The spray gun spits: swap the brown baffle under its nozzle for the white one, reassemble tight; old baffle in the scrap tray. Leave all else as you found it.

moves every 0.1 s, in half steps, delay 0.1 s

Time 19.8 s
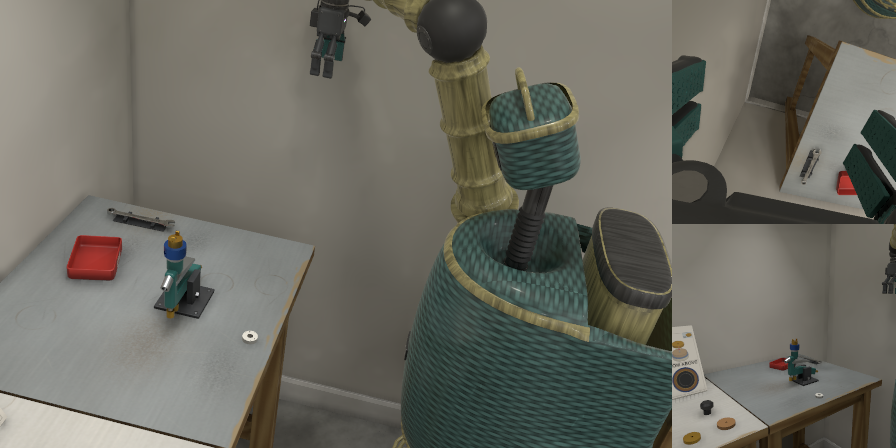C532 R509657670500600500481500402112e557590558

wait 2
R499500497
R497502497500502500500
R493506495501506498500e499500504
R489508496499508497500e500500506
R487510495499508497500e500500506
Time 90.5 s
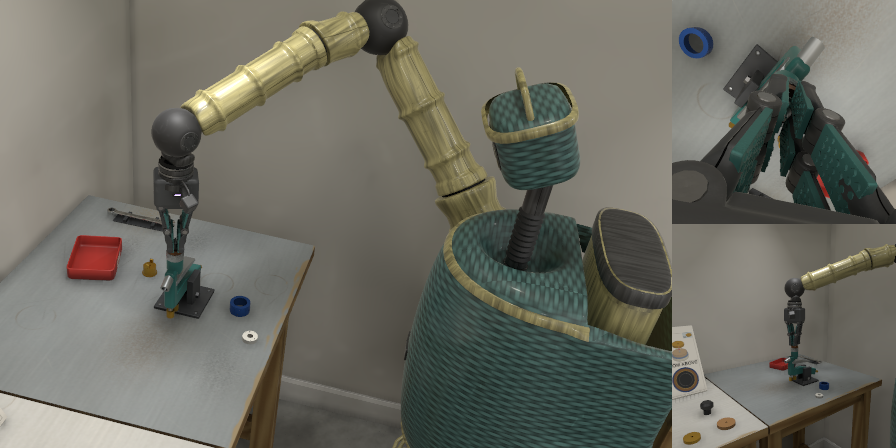C532 R444707551500600501405500468007e532615624

R501496498497394497500e474552548
R501496498498394499500e473552545
R501496498498394499500
R501496498498394499500e477548534
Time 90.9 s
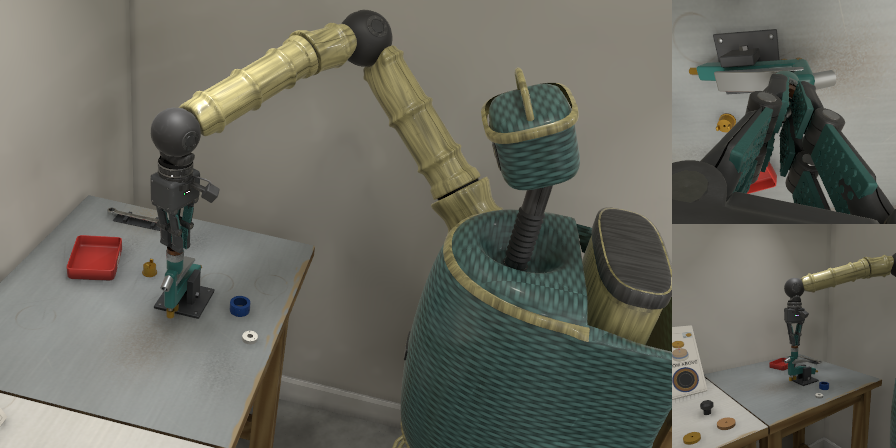C532 R444707551500600501455501411006e526626634

R501496498499394497500
R501494498499394497500e477548528
R501494498498396499500
R501494498498396499500e481544523
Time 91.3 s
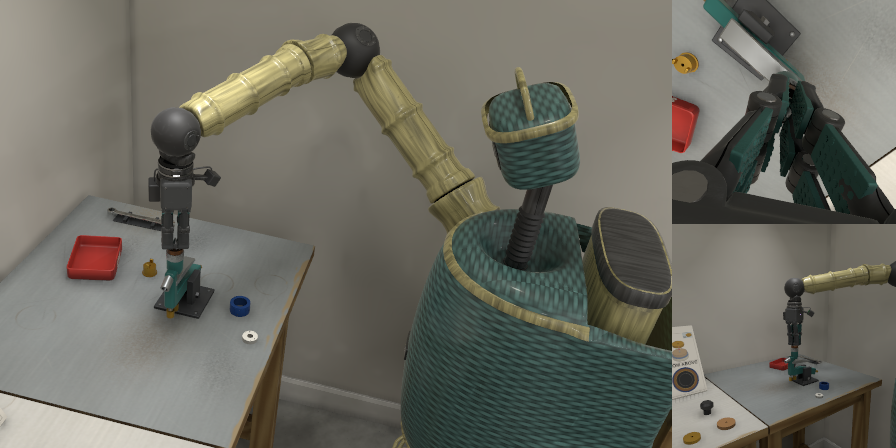C532 R444707551500600501532501405006e521636641

R501494498498394499500
R501494498499394497500e481542517
R501494498500394500500
R501494498500394500500e483540513
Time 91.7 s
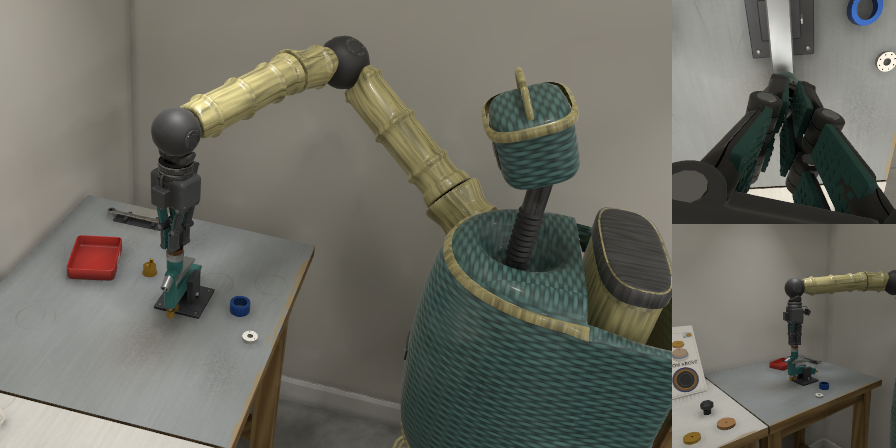C532 R444707551500600500589500455006e518645645

R501492498500394500500
R501492498498394499500e483538511
R501492498498394499500e484538509
R501492498498394499500e487534508
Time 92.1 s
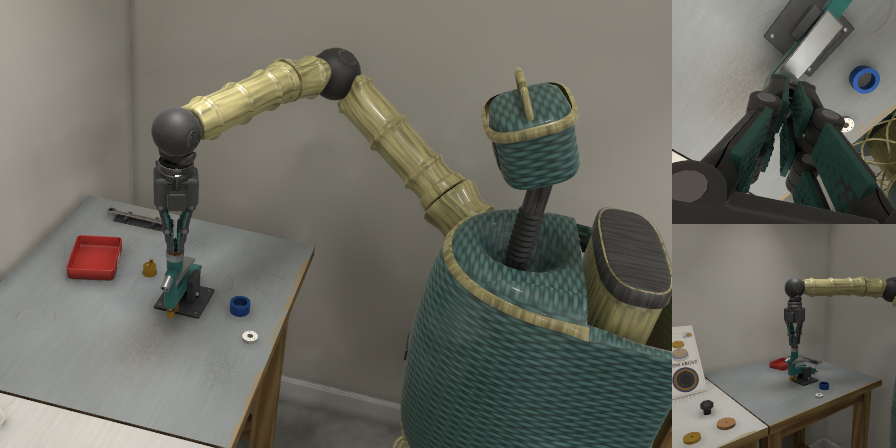C532 R444707551500600500595500531006e514653648

R501492498500394500500e487532506
R501492498500394500500e486532503
R500492500501394498500e488530504
R500490500501394498500e487528502
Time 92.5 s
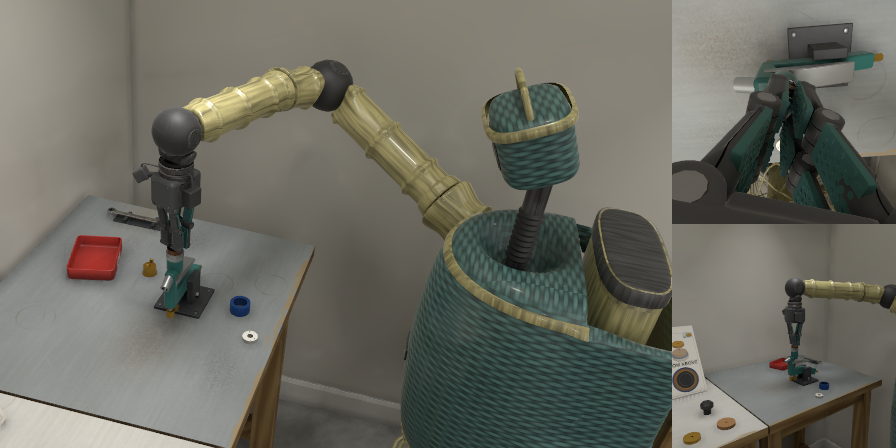C532 R444707551500600500545500589006e511661649

R500490500498396499500e489526502
R500490500498394499500e489528502
R500490500500394500500e489526500
R500490500500418500500e492518499
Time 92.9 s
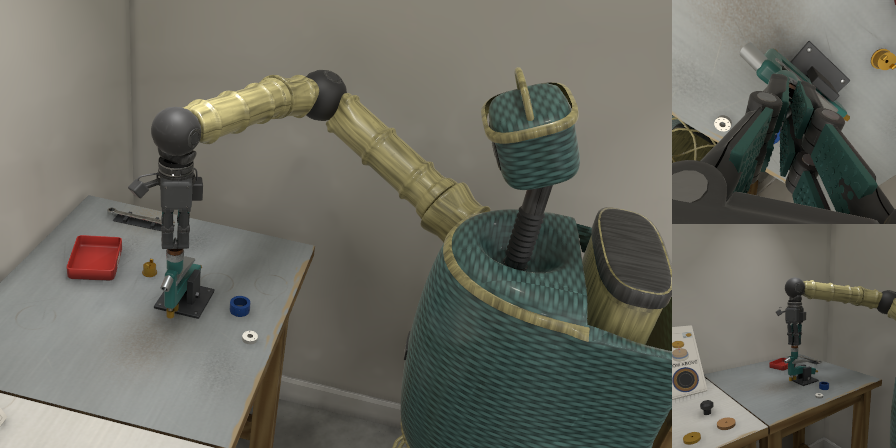C532 R444707551500600500469500595006e508667650

R500490500500460500500
hold
hold
R500494500500500500515
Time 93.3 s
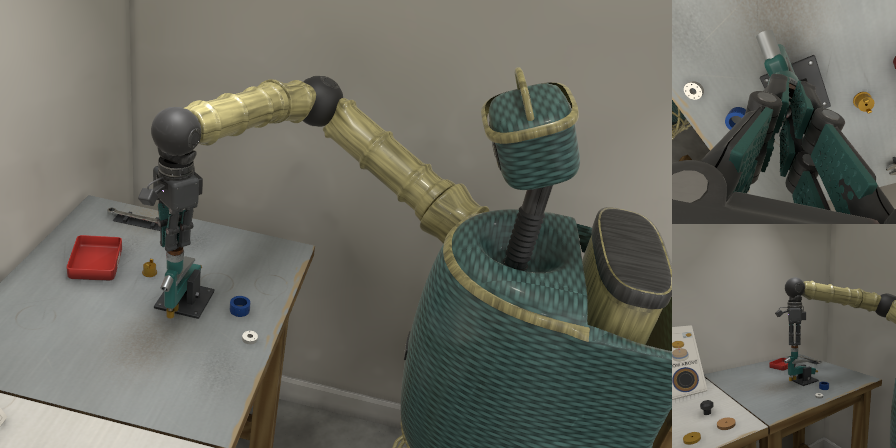C532 R444707551500600500436500577006e507670650

R500498500500508500500
R500500500500544500500e504488499
R501502498500584500500e509478499
R501502498502602501500e510472497
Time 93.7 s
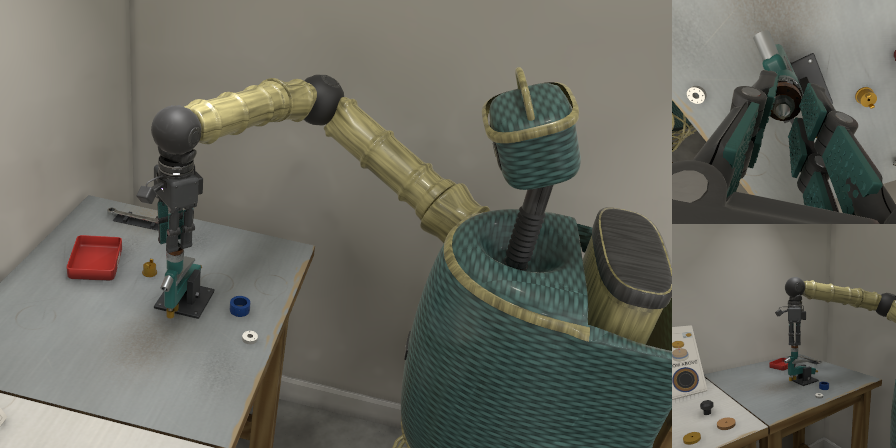C532 R444707552500600500447500585022e508669650

R501500498502606501500
R501500498500606500500e512470496
R501498498499606502500e513472498
R500500500499606502500
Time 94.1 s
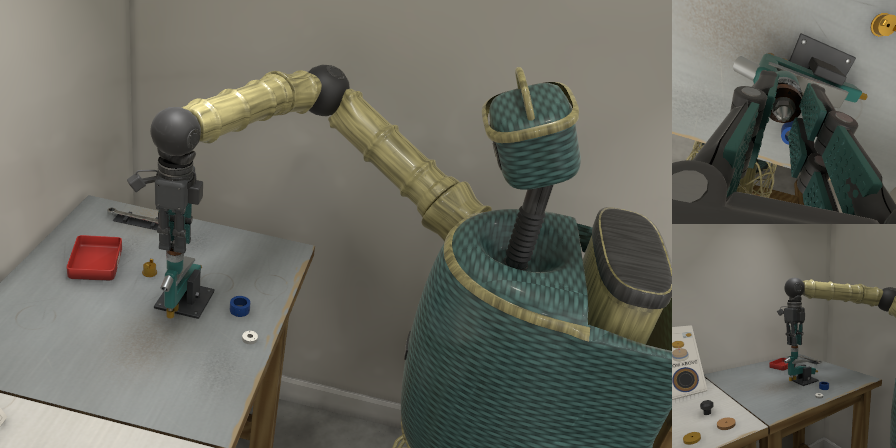C532 R444707551500600500521500598022e510663650

R500498500502606501500e513466494
R503500499500606500500
R501500498500606500500e513468492
R500498500500606500500
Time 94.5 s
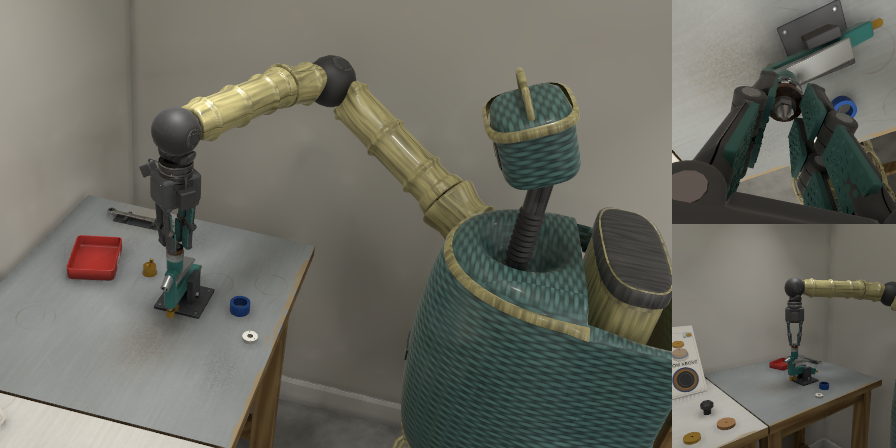C532 R444707551500600500584500555022e513656648

R501498498502606501500e514466490
R501498498502606501500
R501500498499606502500e515464488
R500498500499606502500
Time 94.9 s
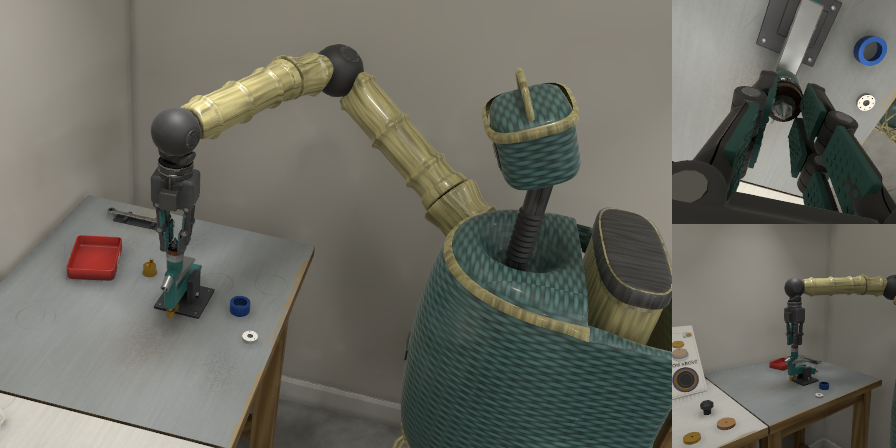C532 R444707551500600500598500479022e516648646

R500498500500606500500e516462485
R500498500502604501500
R501500498502606501500e518460479
R501498498500606500500
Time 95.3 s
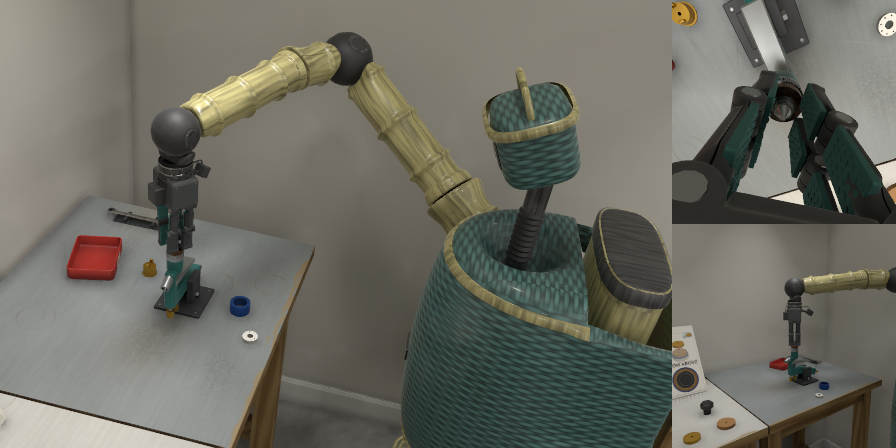C532 R444707551500600500555500416022e520639642

R500498500499606502500e521458478
R500498500501606503500
R501500498502604501500e521456471
R501498498500604500500
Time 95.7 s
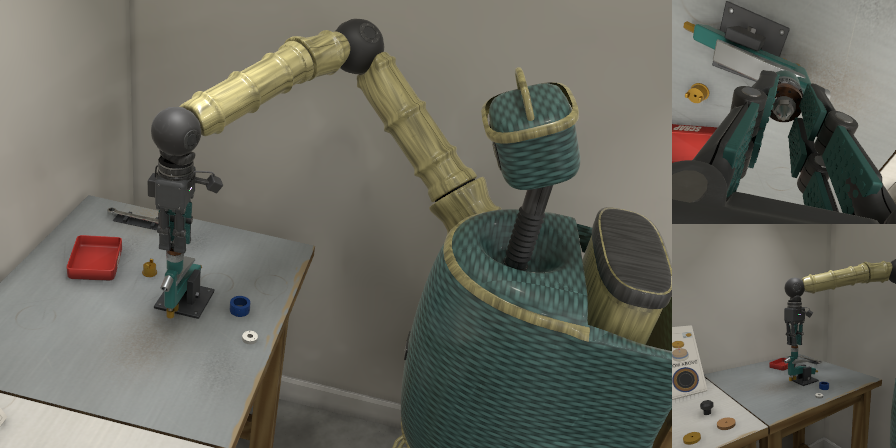C532 R444707551500600500479500402022e524629637

R500500500500606500500e523456466
R500498500502606501500
R500498500502606501500e526452456
R501498498501606503500e527454455
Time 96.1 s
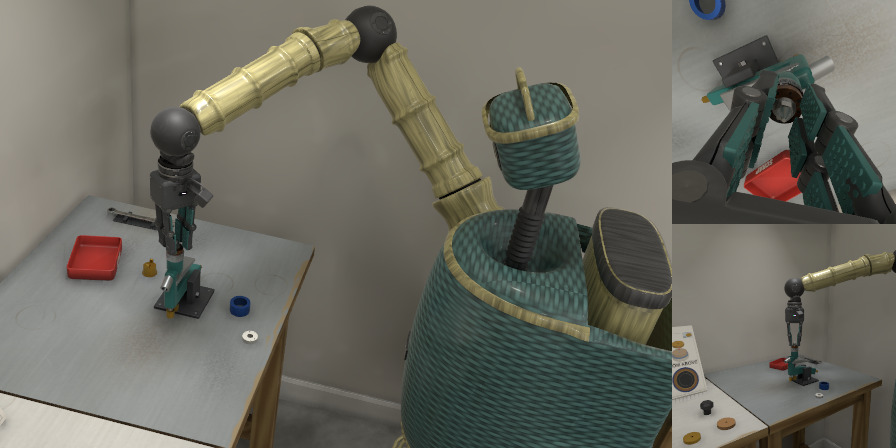C532 R444707551501600500416500445022e529620629

R500500500501606503500
R500500500499606502500e527452442
R501498498500604500500e526456441
R500498500502606501500e526458435
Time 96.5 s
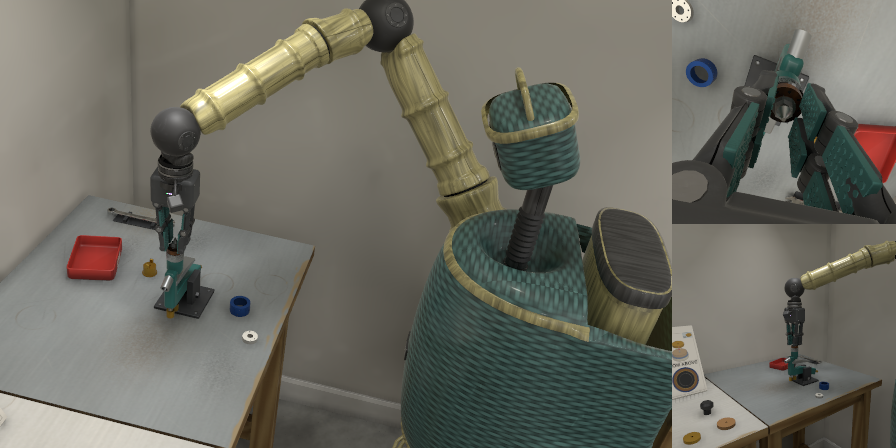C532 R444707551500600500402500521022e535609618

R500500500502598501500
R501498498499562502500
R500498500500522500500
hold
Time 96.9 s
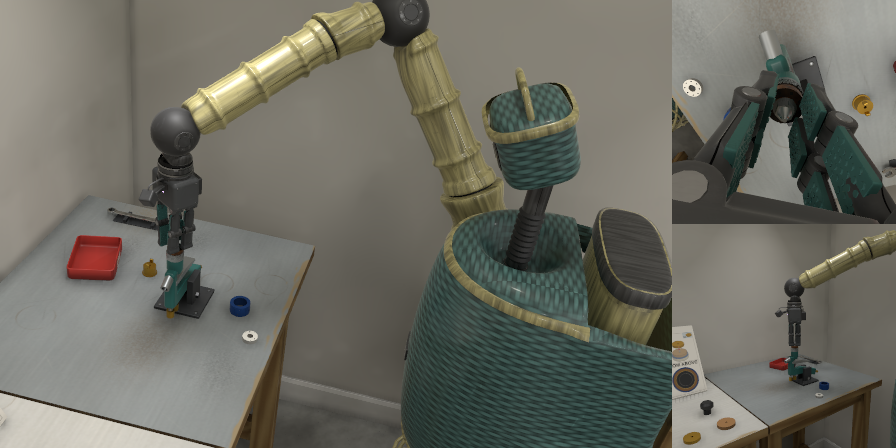C532 R444707550500600500435500576022e540602605

hold
R501498498499500502479
hold
hold
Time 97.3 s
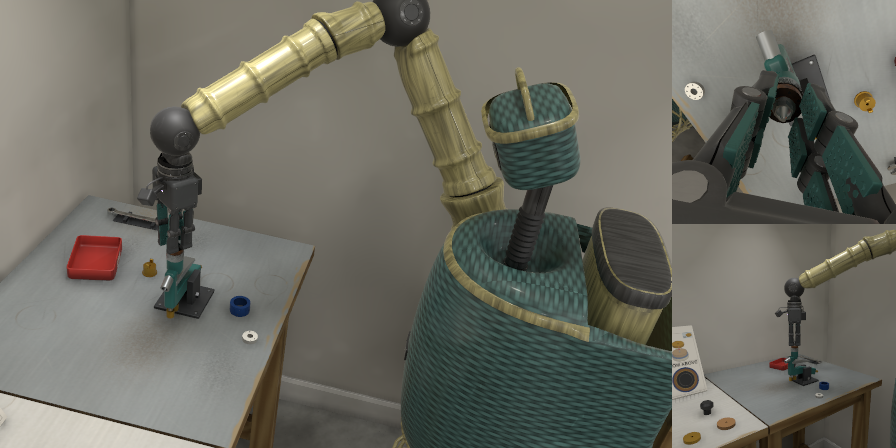C532 R444707551500600500436500577020e540602605

hold
R501500498503492499500
R501500498501456498500e487518531
R501500498500416500500e477536564
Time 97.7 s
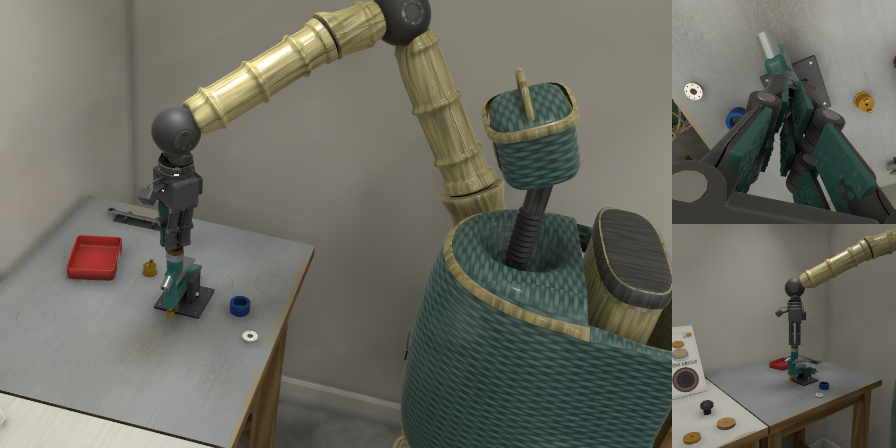C532 R444707551500600500435500576007e540602605

R501500498498396499500
R501500498499394497500e470548572
R501498498499394497500
R501498498497394497500e470552564
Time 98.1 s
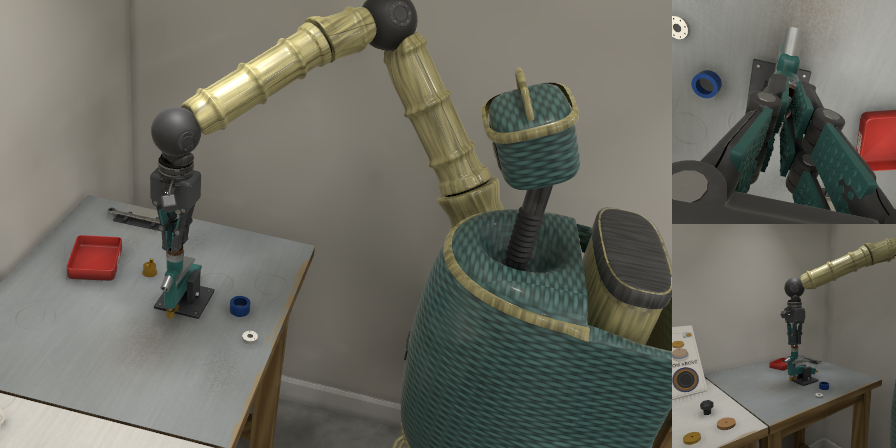C532 R444707551500600501402499517007e535610618

R501498498496394499500
R501498498498394499500e473552552
R501498498498396499500
R501498498499394497500e474552544
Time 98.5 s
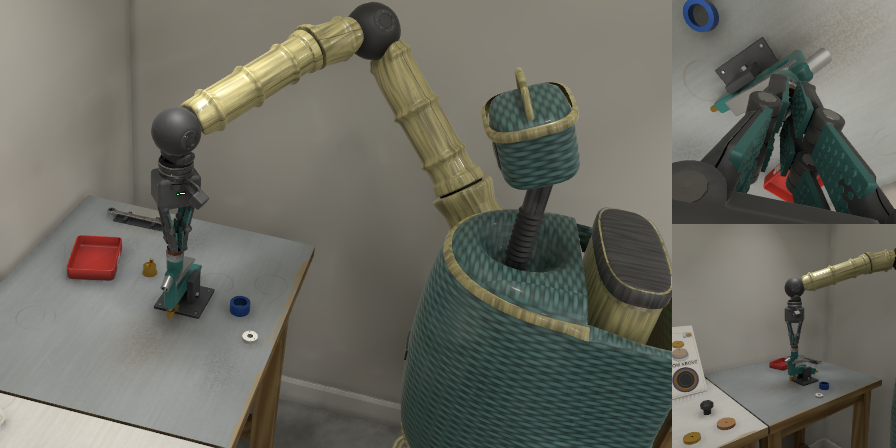C532 R444707551500600501418500442006e529620630

R501496498499394497500
R501496498499394497500e475550534
R501496498498394499500
R501496498498394499500e479548529
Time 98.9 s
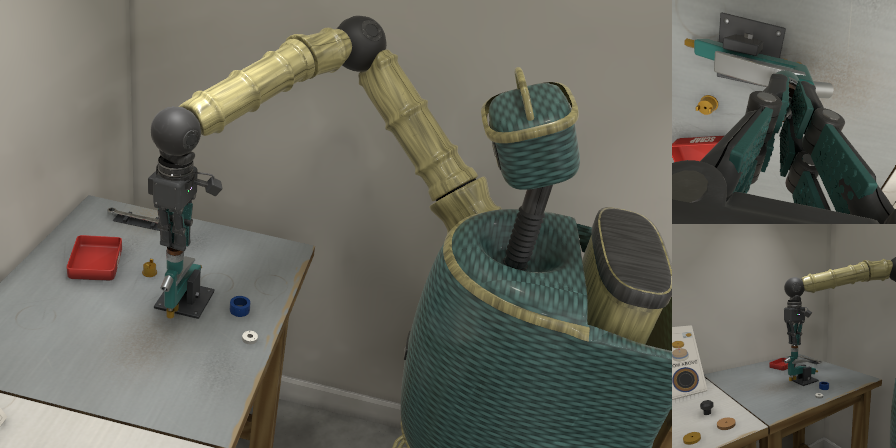C532 R444707551500600501483501401006e524630638

R501496498499394497500e478548526
R501496498499396497500
R501496498498396499500e481542518
R501494498500394500500e481544518
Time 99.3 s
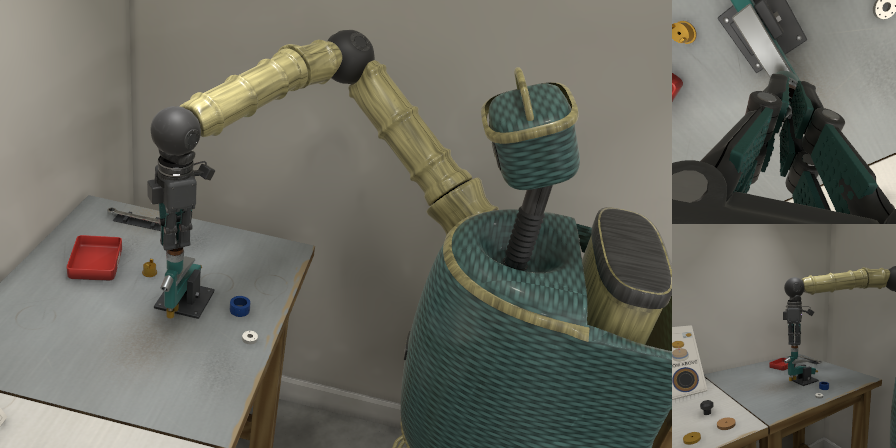C532 R444707551500600500557500418006e520640643

R501494498498394499500
R501494498498394499500e484538514
R501494498500394500500e484538514
R501494498500394500500
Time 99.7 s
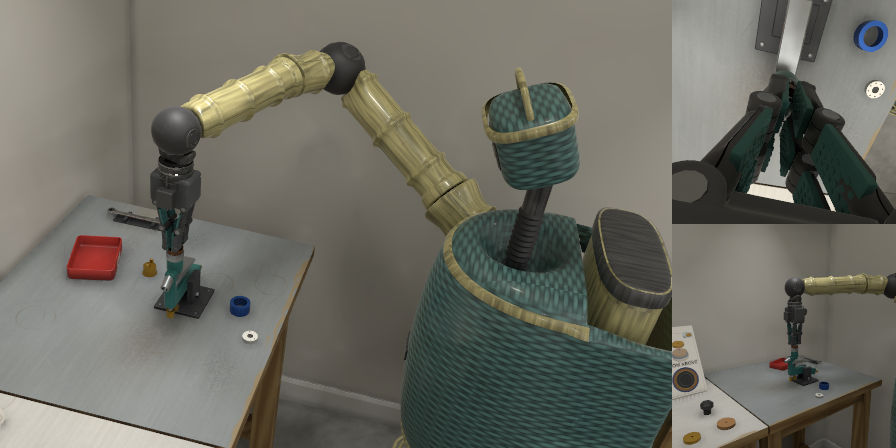C532 R444707551500600500598500482006e516649646

R501494498499394497500e486534510
R501492498501394498500e483538507
R501492498500394500500e485536507
R501492498498394499500e487532506
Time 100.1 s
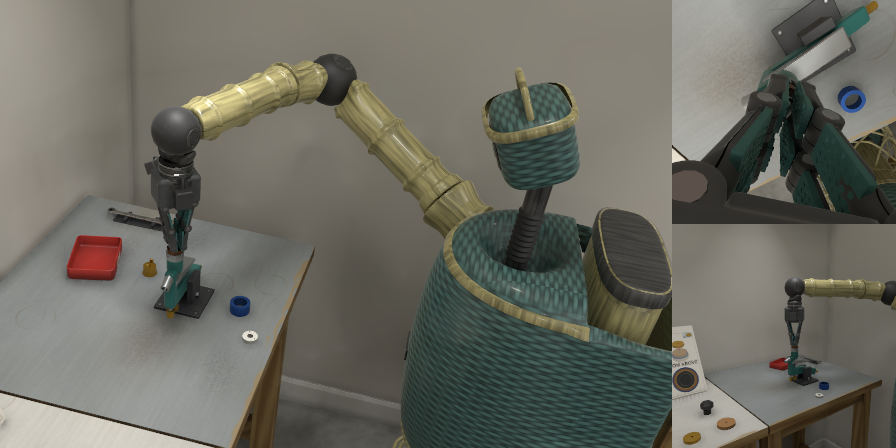C532 R444707551500600501582500557006e512657648

R501492498498394499500e488530504
R500492500498394499500e488530504
R500492500500394500500e489528502
R501492498500394500500e489528502
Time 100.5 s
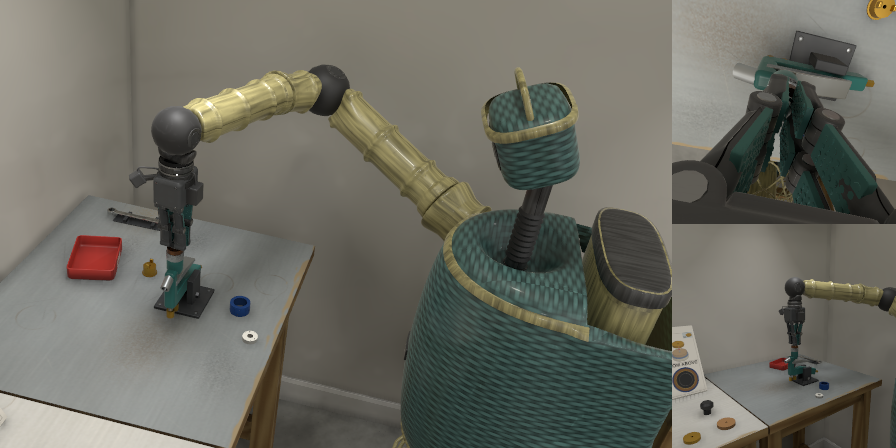C532 R444707551500600500517500599006e510664650

R501500498501394498500e487530500
R500502500501402498500
R500500500501438498500
hold
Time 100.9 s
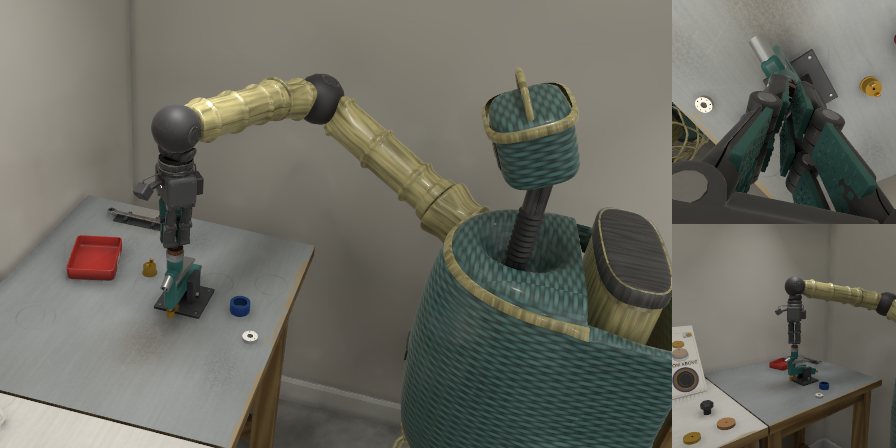C532 R444706551500600500444500583006e508669650

R501500498500496500500
hold
hold
R501486498e498502499
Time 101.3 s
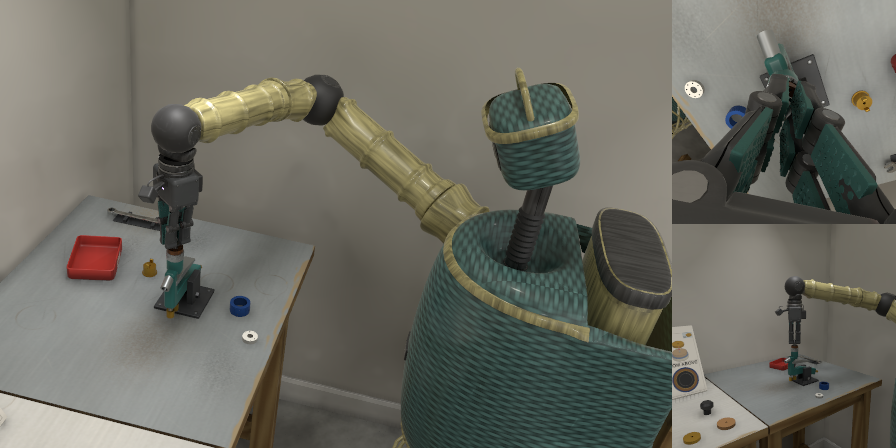C532 R444706551500600500436500577006e507669650

R503474497
R512464491500502500500
R522464480
R536488466500504500500
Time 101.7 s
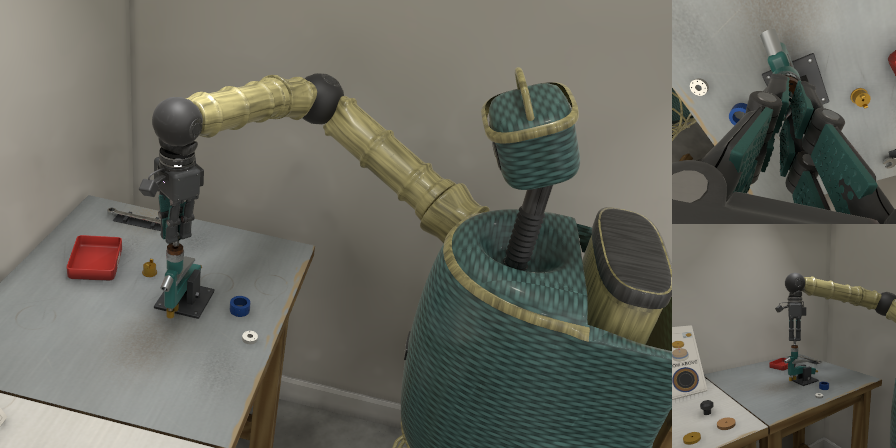C532 R445701551500600500437500577006e508668649

R547520458500508500500e493502491
R550554456500510500500e489518496
R547576459500510500500e488524498
R543586463499510497500e486528497
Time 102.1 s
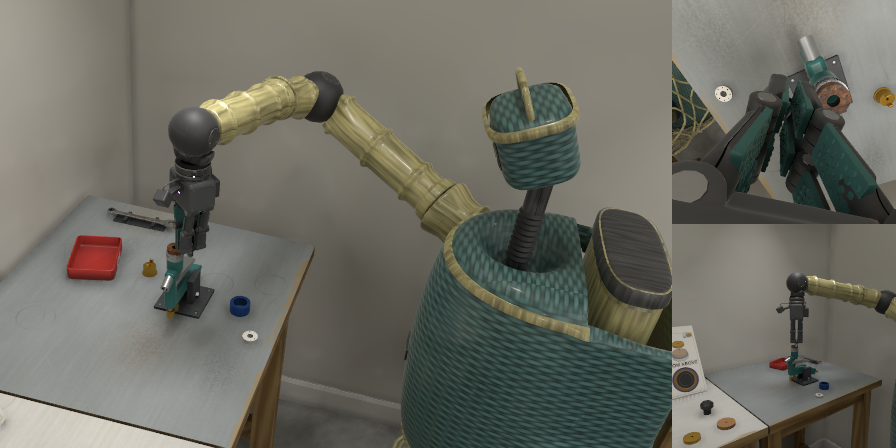C532 R454705542499600500440499580006e506667648

R540588466499510497500e484534496
R535588468498510499500e483536494
R534590472500510500500e484532492
R528590476500508500500e485534495
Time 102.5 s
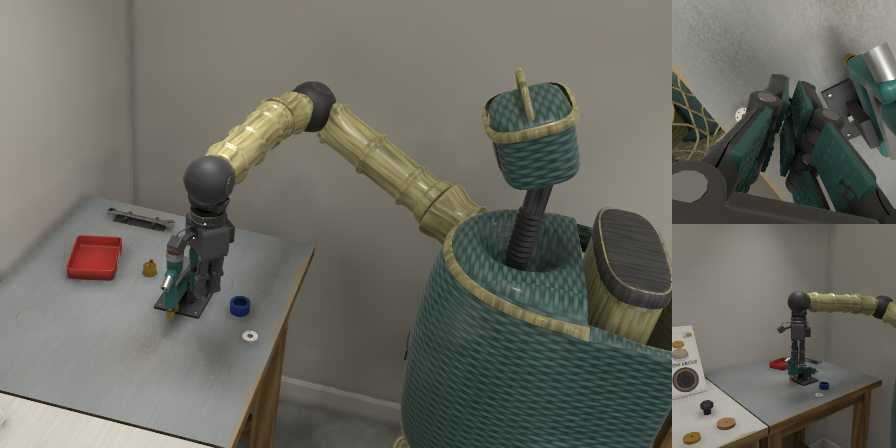C532 R462724535500600500447500585006e503674646

R519588482e486536497
R510576491498502499500e488538498
R503560497e492534504
R500540500e497520503
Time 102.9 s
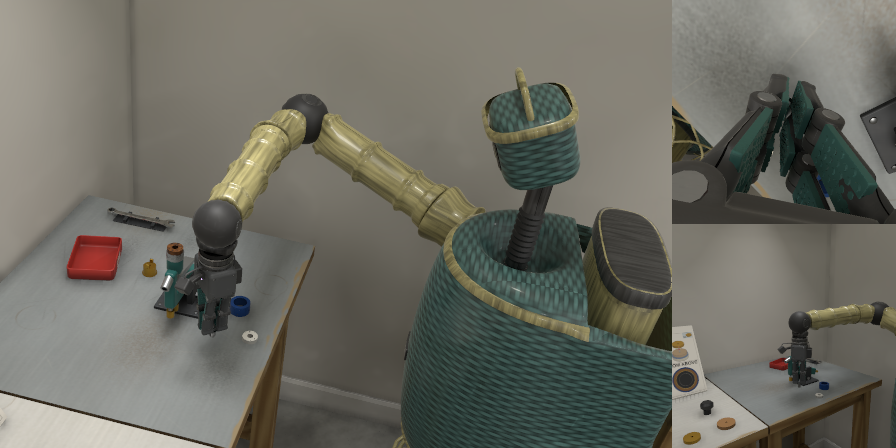C532 R466742531500600500450500587006e500681645

R500522500e497512501
R500512500
R500508500
hold
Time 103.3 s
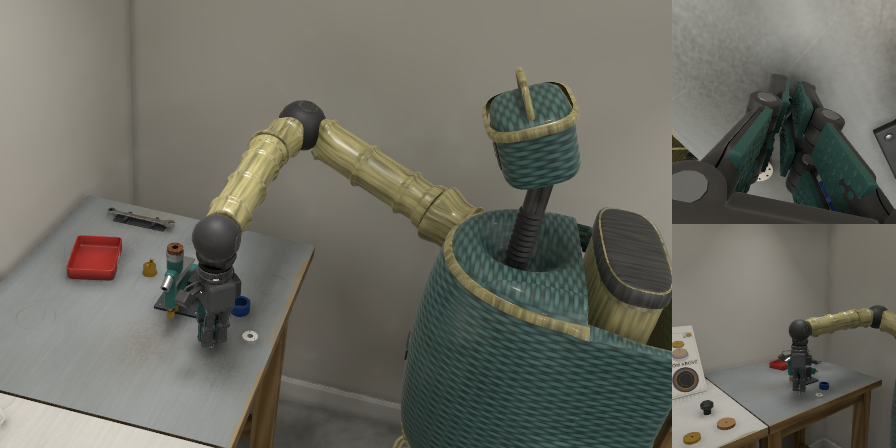C532 R466748531500600500450500587006e499685646

hold
R500502500
R500500500500500500517
hold
hold
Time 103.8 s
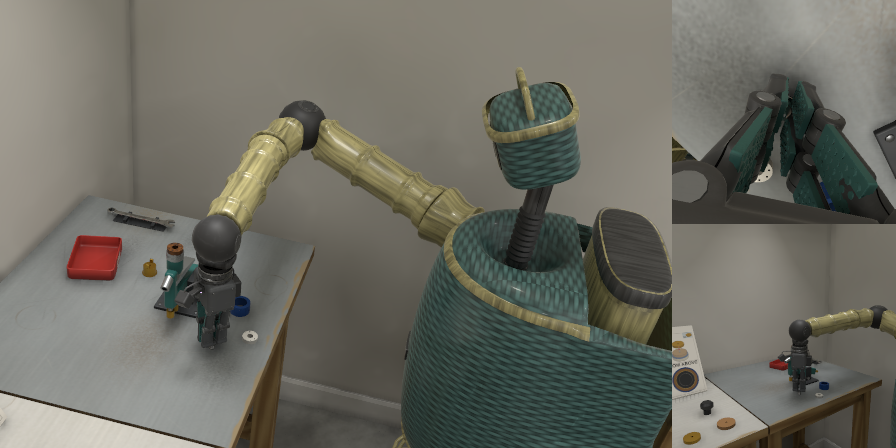C532 R466749531500600500450500587013e499685646

hold
R501494498
R501472498
R500444500502502501500e506474500
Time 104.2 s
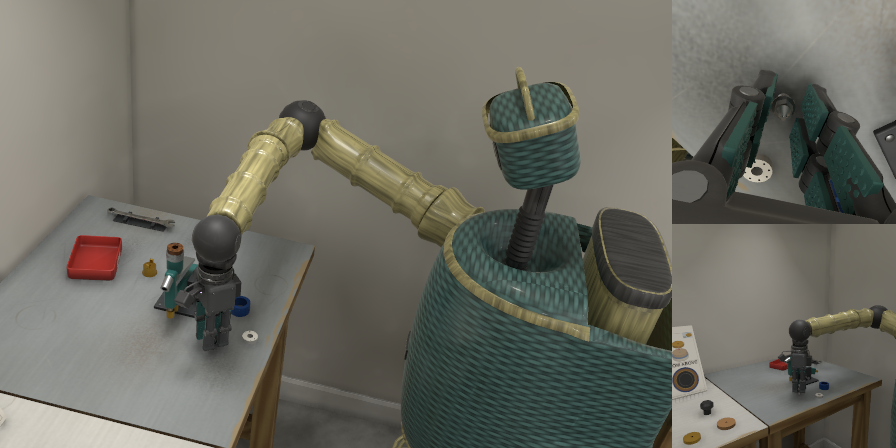C532 R466748531500600500450500587024e499685646

R497418503502506501500e511460500
R494402506500512500523e515450499
R488394509500516500500e517446500
R488394510500518500500e518446498
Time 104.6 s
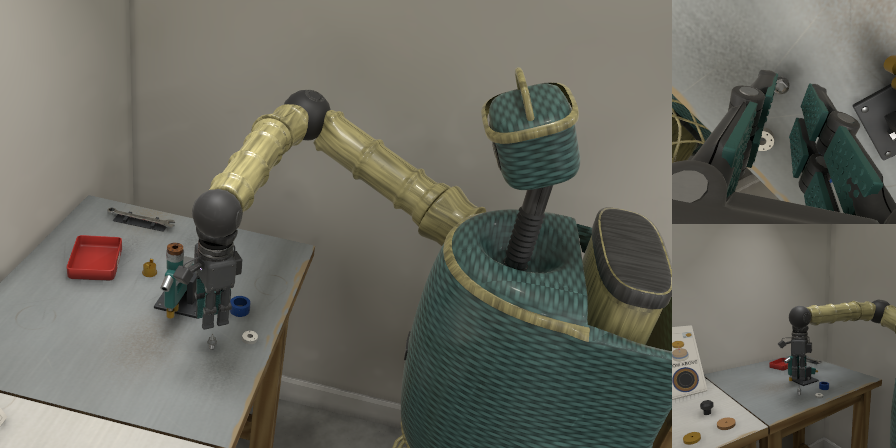C532 R466732532500600500454500589024e502676646

R482398515500520500500e520448499
R474402520500520500500e519454500
R459418536502518501500e518466504
R444438550502518501500e517478511
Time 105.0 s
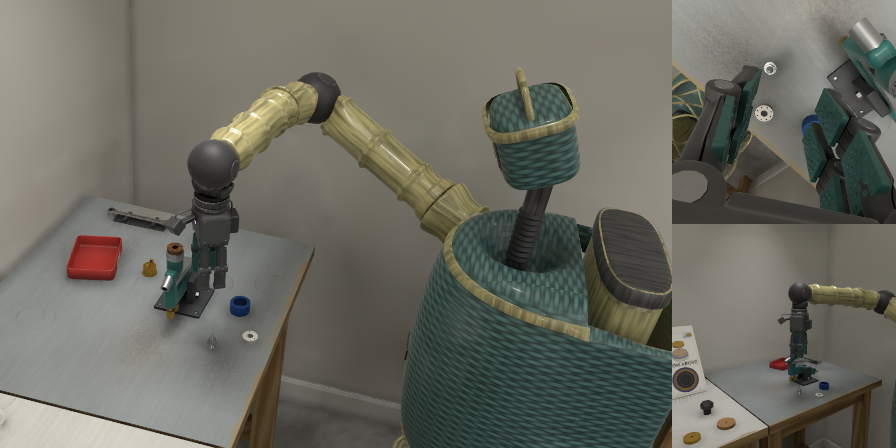C532 R462710535500600499467500595047e506666646

R431470560500518500500e514496516
R428496563500518500500e508510518
R444524548500512500500
R466538528502506501500
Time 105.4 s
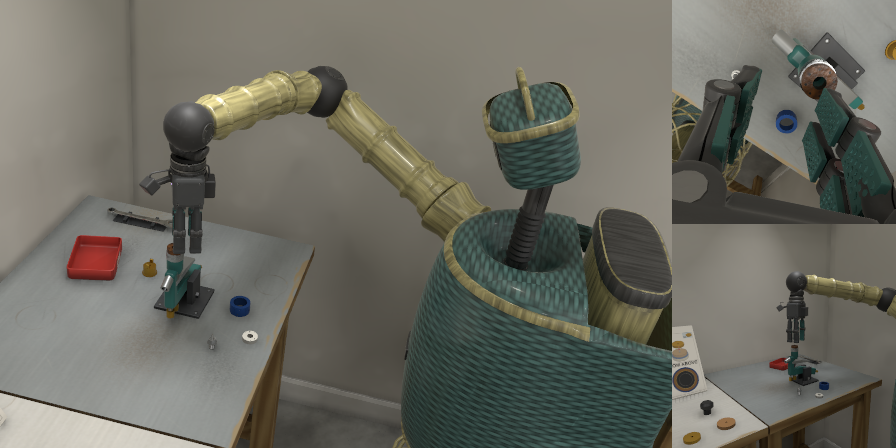C532 R448702547500600499480501598047e509664649

R486536510
R495524502
R500516500
R502510501
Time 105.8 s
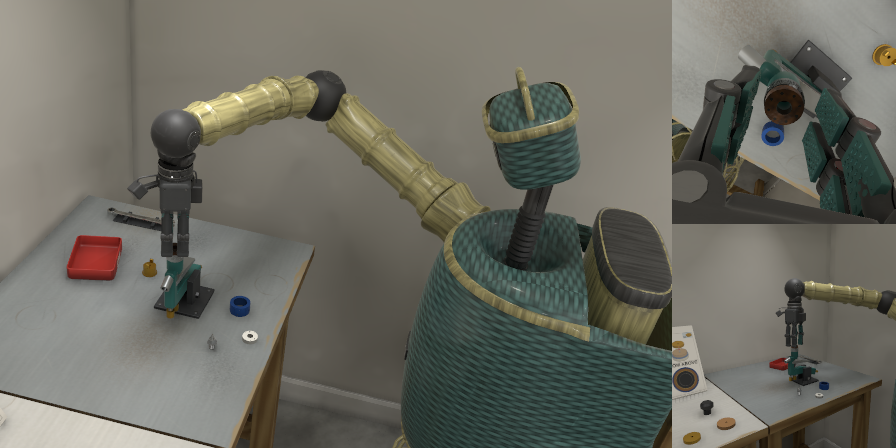C532 R444709551500600500483500599047e508667650

hold
R501500498
R501498498500500500460
R501498498500500500460
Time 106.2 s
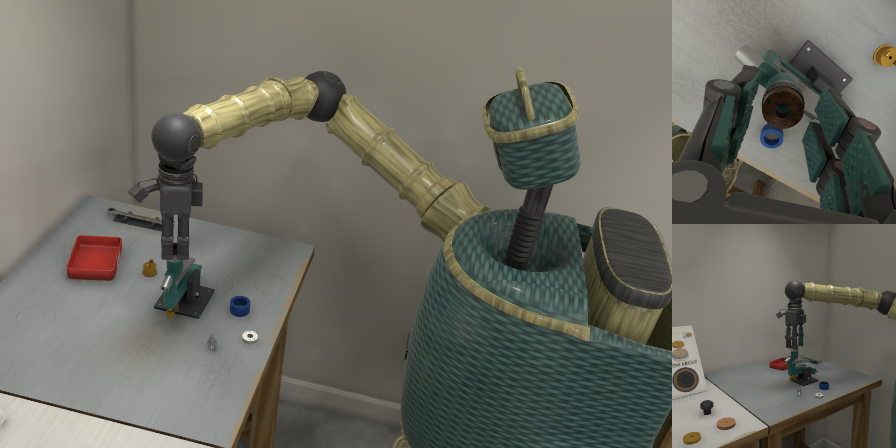C532 R444710551500600500483500599047e509667650

R500500500500500500460
R500500500500500500471
hold
hold
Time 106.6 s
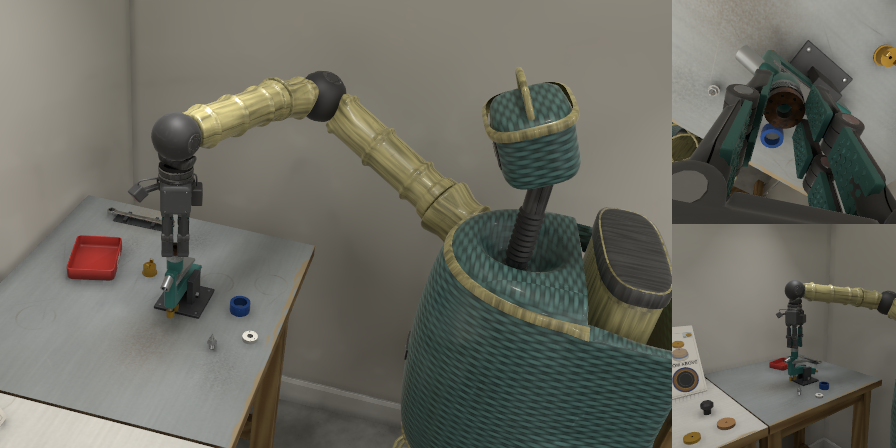C532 R444710551500600500483500599029e509667650

R501500498
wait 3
R497478503e501498498
R488460509e501492496
R464466523e501494498
R441488540e496504499
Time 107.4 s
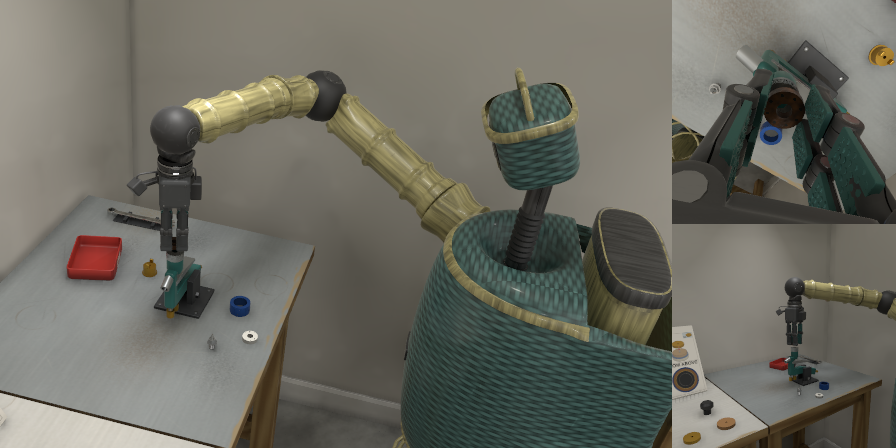C532 R443706552500600500483500599029e509666650

R426514552e493520502
R421534554
R421544552
R424548551e487532500
